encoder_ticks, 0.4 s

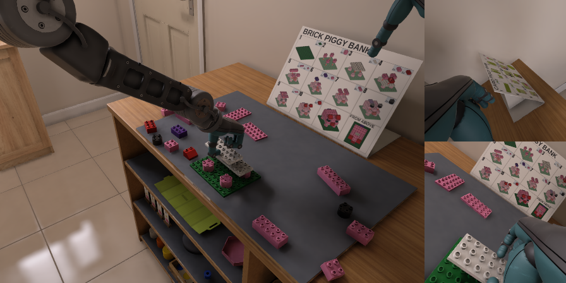R joints 32 56 -111 112 11 -15 8, 124 -132 69, 0 2 -100, 2 100 2, 20, tips 17 23 107, 17 70 108, 6 45 66, -10 42 58. L joints 66 21 -81 115 32 -98 85, 459 -29 406, 0 0 -100, -100 0 0, 96, tips 15 12 123, 21 -106 124, 4 -106 125, -13 -107 122. Torso joints 604. Base. Camera 680 -590 614, -66 49 -58, 60 80 -1
2408,2687,780,3328,2170,1878,2142,20,17,23,107,17,70,108,6,45,66,-10,42,58,2799,2285,1128,3355,2415,935,3013,96,15,12,123,21,-106,124,4,-106,125,-13,-107,122,604,0,0,2048

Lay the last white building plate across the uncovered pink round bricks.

2475,2698,724,3272,2223,1958,2119,16,17,25,106,17,67,107,6,44,67,-10,42,58,2800,2284,1129,3354,2415,935,3013,96,15,12,123,21,-106,124,4,-106,125,-13,-107,122,604,0,0,2048
